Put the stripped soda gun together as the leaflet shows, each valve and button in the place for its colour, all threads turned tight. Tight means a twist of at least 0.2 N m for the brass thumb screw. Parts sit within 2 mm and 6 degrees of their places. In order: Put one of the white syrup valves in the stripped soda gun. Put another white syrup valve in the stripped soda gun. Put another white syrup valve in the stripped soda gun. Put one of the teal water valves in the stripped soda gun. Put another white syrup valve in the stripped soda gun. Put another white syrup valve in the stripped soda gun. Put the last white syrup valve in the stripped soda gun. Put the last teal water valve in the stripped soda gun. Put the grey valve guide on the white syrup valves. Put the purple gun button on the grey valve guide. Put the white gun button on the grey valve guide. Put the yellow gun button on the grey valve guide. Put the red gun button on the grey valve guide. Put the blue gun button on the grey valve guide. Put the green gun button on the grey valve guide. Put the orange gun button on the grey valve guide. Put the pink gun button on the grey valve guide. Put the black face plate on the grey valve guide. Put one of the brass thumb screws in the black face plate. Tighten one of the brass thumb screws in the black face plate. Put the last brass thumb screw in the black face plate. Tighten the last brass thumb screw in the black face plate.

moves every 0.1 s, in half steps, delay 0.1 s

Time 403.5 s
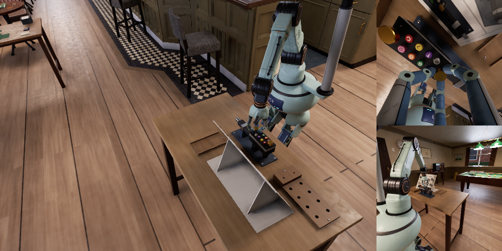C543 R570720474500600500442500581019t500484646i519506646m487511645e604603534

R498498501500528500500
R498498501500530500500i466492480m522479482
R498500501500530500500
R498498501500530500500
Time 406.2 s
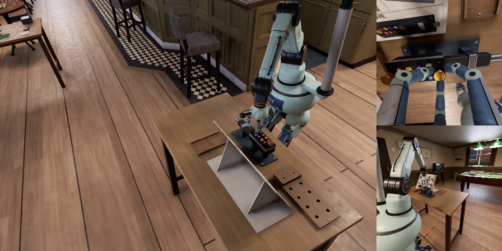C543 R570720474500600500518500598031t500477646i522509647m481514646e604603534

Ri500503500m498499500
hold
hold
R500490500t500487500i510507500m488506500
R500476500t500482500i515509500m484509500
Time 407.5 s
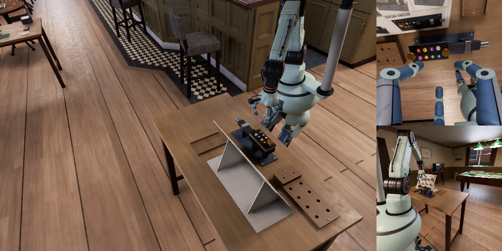C543 R579695470499600500518500598070t500457646i537521647m463522646e613594542

R532468486
R524476489
R517484492
R509490496
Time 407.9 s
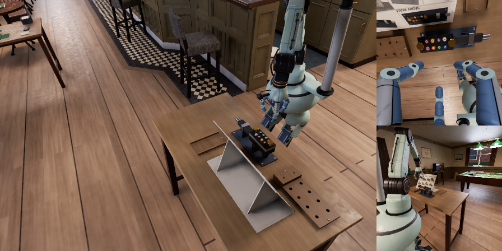C543 R586689468499600500518500598070t500457646i537521647m463522646e616593543

R506494498
R503498500
hold
hold
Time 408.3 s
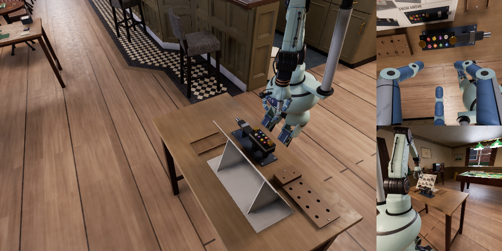C543 R587688468500600500518500598070t500457646i537521647m463522646e616593544

hold
hold
hold
hold
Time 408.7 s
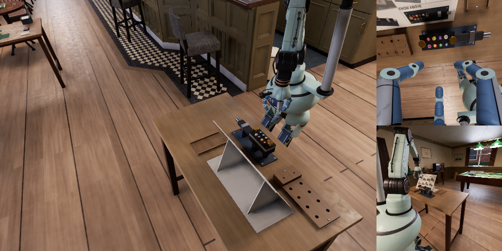C543 R587688468500600500518500598070t500457646i537521647m463522646e616593544

hold
hold
hold
hold
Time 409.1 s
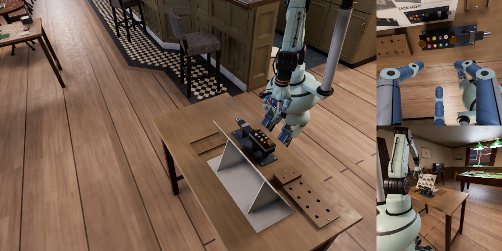C543 R587688468500600500518500598070t500457646i537521647m463522646e616593544

done
